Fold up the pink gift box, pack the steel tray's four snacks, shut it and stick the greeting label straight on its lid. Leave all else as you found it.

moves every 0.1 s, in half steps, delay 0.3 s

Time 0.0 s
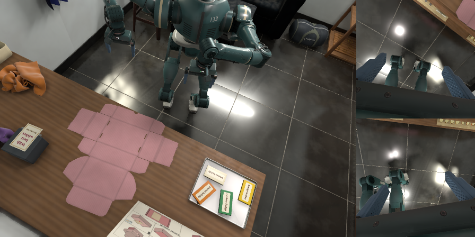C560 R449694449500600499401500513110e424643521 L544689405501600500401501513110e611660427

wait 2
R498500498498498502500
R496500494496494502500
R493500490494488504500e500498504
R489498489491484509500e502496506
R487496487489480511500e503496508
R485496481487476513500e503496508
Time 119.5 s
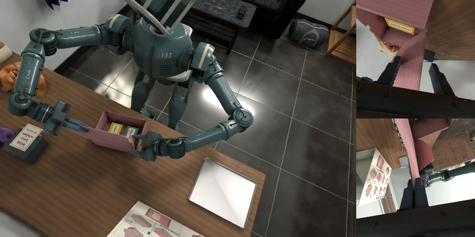C560 R435678333585550486523488597002e384654416 L471707335418550527475511404056e584681352

L495500490500500500460
L497502486500498500460
L497502488500498500460
L499500492498500500466
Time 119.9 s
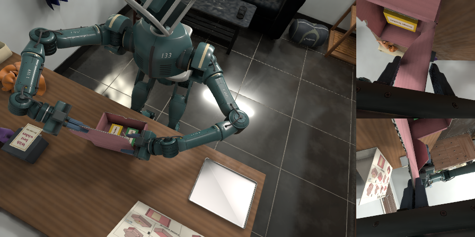C560 R435678333585550484524489596002e384654416 L466707335418550527475511404057e580681351

hold
hold
L500500498500500500483
hold
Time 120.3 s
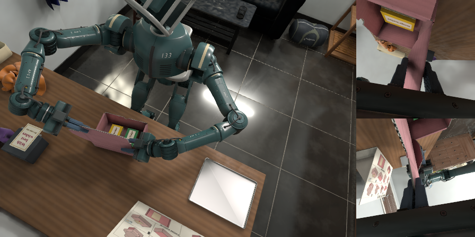C560 R435678333585550484525489596002e384654416 L465707333418550527475511404025e578681350

L500500500
L500500500500498500500
hold
hold
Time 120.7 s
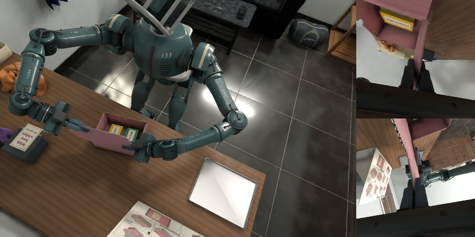C560 R435678333585550485524489597002e384654416 L465707333418550527474511404008e578681350

R498500500500502500514
hold
L500500500
hold
R480502503500500500503
R445506512
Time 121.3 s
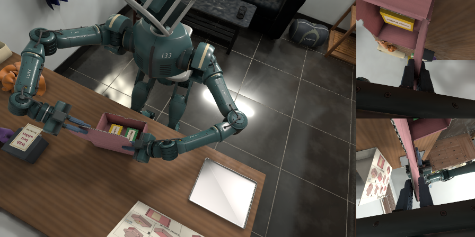C560 R435678333585550484524489596016e384654416 L465707333418550527475511404008e578681350

R423518518498500498497
R421532516e483518517
R431550511500500500494
R438566509
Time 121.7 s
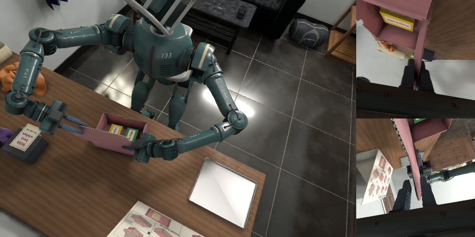C560 R429679335585550484524489596019e382656418 L465707333418550527475511404008e578681350

R444578506502500500497
R452582504
R470574498500500500495
R478590498
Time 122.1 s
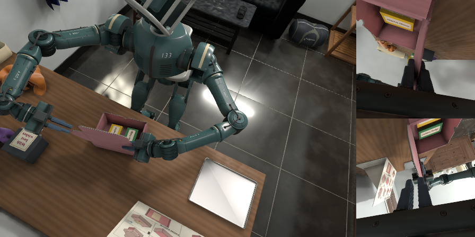C560 R414689337585549484524489596010e379661420 L465707333418550527475511404008e578681350

R507568491
R539518489
R544506493e502490498
R532502500
